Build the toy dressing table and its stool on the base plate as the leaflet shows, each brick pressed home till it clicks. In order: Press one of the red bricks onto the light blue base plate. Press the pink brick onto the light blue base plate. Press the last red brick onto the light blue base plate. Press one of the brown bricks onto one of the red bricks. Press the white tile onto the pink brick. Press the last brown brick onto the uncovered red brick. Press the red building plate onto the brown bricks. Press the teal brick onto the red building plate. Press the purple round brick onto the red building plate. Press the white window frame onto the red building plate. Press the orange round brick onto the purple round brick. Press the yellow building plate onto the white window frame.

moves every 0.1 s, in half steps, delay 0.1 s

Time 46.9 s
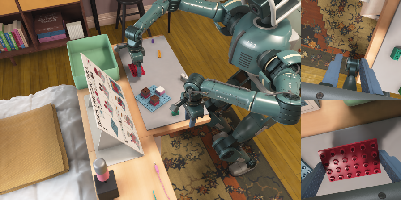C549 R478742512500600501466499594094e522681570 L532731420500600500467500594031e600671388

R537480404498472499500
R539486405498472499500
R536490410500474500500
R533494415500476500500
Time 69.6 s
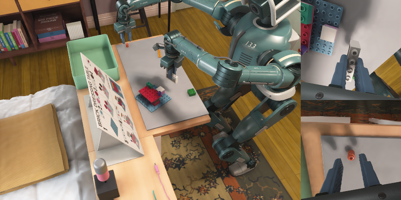C549 R460746581500600501585499552030e531686602 L514730487501600501572499570014e561671429

L422474450497506501500
L421482449497506501500
L422494450499506502500
L428506453499506502500
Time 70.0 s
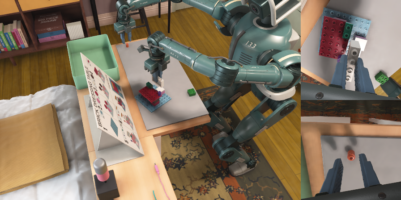C549 R460746581500600501585499552030e531686602 L498727476501600500575499567014e559675434

L443522462
L462532474499502502500
L478532486e494514511
L489526494
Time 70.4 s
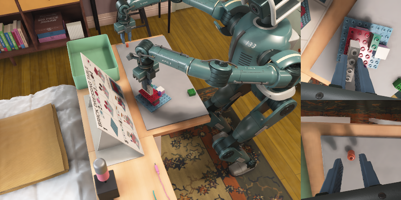C549 R460746581500600501585499552030e531686602 L489732470501600499576500565014e556680438

L496520500
L499516502
L500514500
L500510500
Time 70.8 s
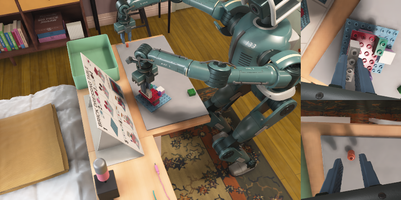C549 R460746581500600501585499552030e531686602 L488736469500600499576500565014e556682438

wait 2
L500508500
L500514500
L500520500
L500524500
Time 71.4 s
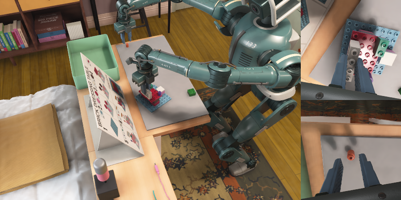C549 R460746581500600501585499552030e531686602 L488737469500600499576501565014e556682438

L500522500
hold
hold
R498516499 L502510501
R500528500500502500500 L502502501501500498510
